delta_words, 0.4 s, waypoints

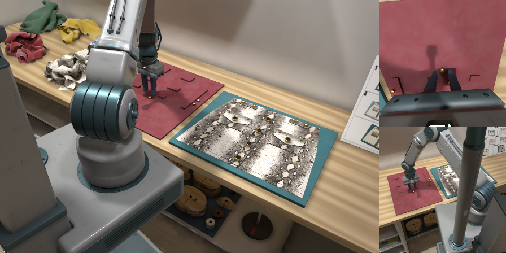R -130 666 1054, 0 100 0, -84 0 54, 27. Base. Camera 712, 2 62 78, 100 -4 0

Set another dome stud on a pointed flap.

R down 23 B500500500
